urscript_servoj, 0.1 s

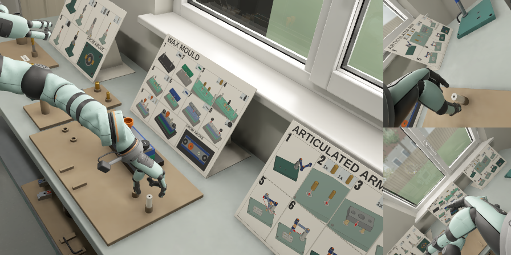R joints 126 51 -65 132 -140 80 -13, 352 99 502, 20 96 -17, 88 -26 -40, 81, tips 13 -10 103, 18 89 104, 3 90 105. L joints 70 23 -59 76 61 -76 65, 593 -21 81, 0 0 -100, -92 38 0, 28, tips 13 -11 105, 13 -68 105, 5 -37 62. Torso joints 242. Camera 419 -736 827, 28 76 -59, 95 -29 9
servoj([2.2058, 0.8985, -1.1424, 2.2996, -2.4483, 1.3946, -0.2276]) # right
rq_move(0) # right
set_thumb([0.013, -0.010, 0.103]) # right
set_index([0.018, 0.089, 0.104]) # right
set_middle([0.003, 0.090, 0.105]) # right
servoj([1.2268, 0.3933, -1.0244, 1.3245, 1.0651, -1.3324, 1.1331]) # left
rq_move(165) # left
set_thumb([0.013, -0.011, 0.105]) # left
set_index([0.013, -0.068, 0.105]) # left
set_middle([0.005, -0.037, 0.062]) # left
set_torso([0.242])

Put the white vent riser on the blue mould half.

servoj([1.2247, 0.3936, -1.0242, 1.3241, 1.0604, -1.3275, 1.1324]) # left
rq_move(164) # left
set_thumb([0.013, -0.010, 0.105]) # left
